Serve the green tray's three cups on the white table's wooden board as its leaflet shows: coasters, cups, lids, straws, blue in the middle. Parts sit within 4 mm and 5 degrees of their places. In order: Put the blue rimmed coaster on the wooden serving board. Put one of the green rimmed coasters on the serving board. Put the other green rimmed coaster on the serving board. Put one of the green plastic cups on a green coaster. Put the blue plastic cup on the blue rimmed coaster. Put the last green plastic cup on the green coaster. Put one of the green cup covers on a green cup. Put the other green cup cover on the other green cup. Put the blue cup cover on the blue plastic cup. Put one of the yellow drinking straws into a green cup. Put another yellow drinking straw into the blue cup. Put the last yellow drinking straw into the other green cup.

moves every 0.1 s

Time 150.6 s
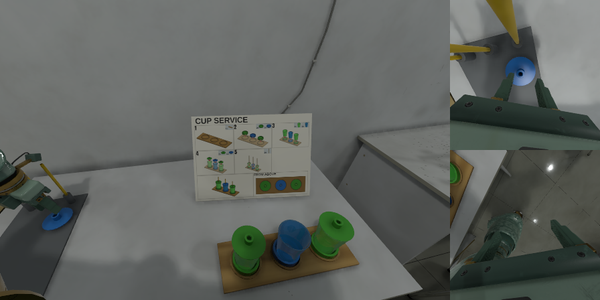C537 R601578239500600500588500452102e630545176 L368618329504599513598499478045e369533257 E527537

L495505501
L499505500
L500503500
hold
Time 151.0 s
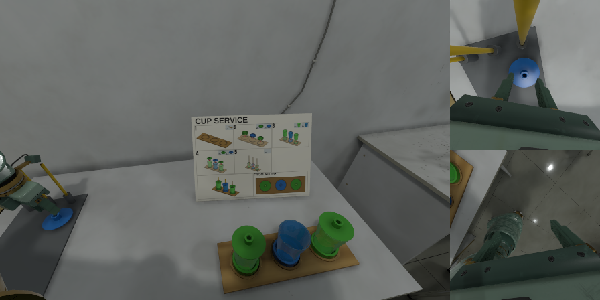C537 R601578239500600500588500452102e630545176 L366620329503599513597500478045e369533259 E527537

hold
hold
L500505500e500504500
L500511501e500506502
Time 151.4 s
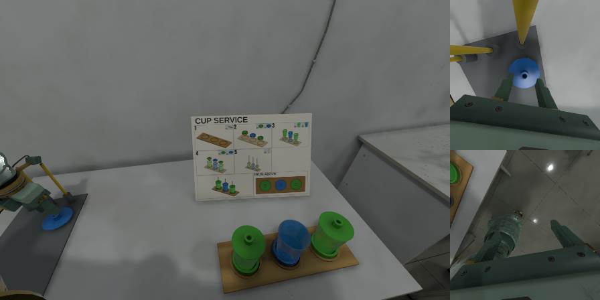C537 R601578239500600500588500452102e630545176 L366621329503599513597500478045e369534259 E527537

L500516501e500506505
L500517500
L500514500
L500509500501500500468
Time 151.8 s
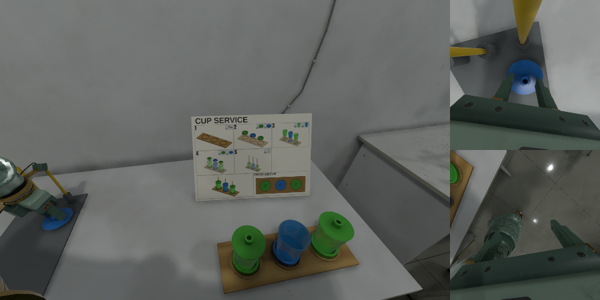C537 R601578239500600500588500452102e630545176 L366629330503599513597500478045e369537262 E527537

L500505500
hold
L500501500
hold
L500501500500500500493
L500501500500500500504
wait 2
L500494499500500500490
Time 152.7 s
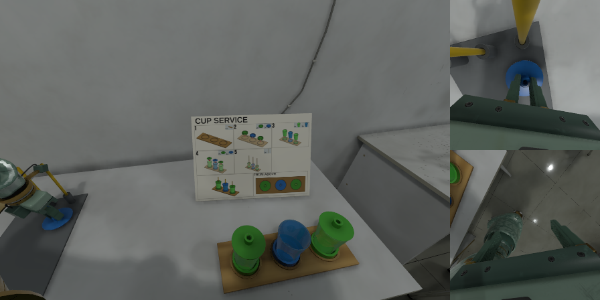C537 R601578239500600500588500452102e630545176 L366629330503599513597500478019e369537262 E527537

L502486499
L512482498
L525483496
L539487496499502501500e500494495
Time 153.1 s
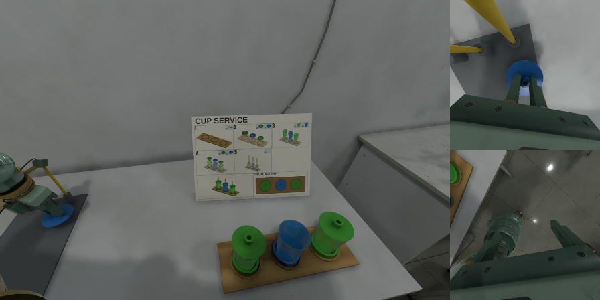C537 R601578239500600500588500452102e630545176 L372623329503599514597500478019e369533259 E527537

L548490496499503501500
L551491496500503500500
L552490497500503499500
L552489498499503499500e501501512
